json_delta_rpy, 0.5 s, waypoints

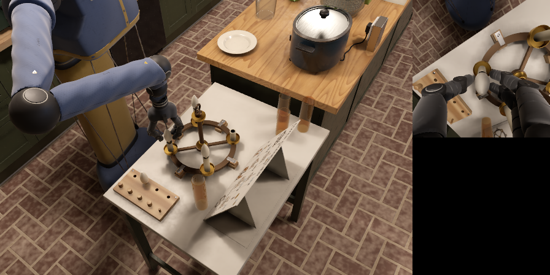R 524 -255 131, 0 -1 -100, 68 74 -1, 32, tips 0 -28 177, 15 27 178, -15 27 178. Base. Camera 1180 -1000 1255, -34 54 -77, 88 46 -7

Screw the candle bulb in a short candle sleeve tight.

{"arm": {"position": {"x": 1.3, "y": -1.2, "z": -0.5}, "rotation": {"roll": 0.2, "pitch": -0.4, "yaw": 54.3}, "grip": 0.22, "thumb": {"thumb_x": 0.0, "thumb_y": -1.2, "thumb_z": 0.0}, "index": {"index_x": 0.0, "index_y": 0.3, "index_z": -0.1}, "middle": {"middle_x": 0.0, "middle_y": 0.3, "middle_z": 0.0}}}
